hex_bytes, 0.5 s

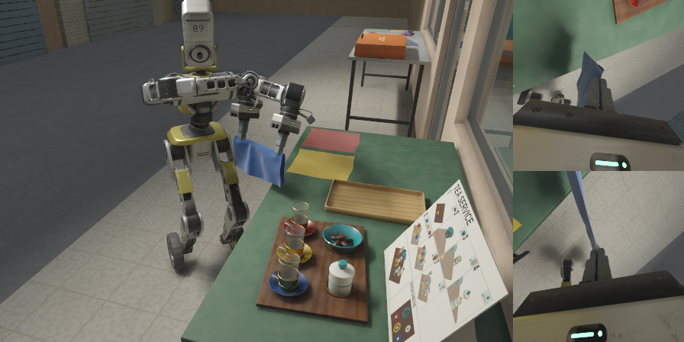R -54 578 1425, -14 96 -25, -69 -27 -67, 2. L 79 578 1293, -26 90 -33, -64 -42 -64, 2. Base. Camera 755, 0 45 89, 100 0 0

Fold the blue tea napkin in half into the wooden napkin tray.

80A7ED7FD800800800FF080D7F07FA800800800FFF8008006A7
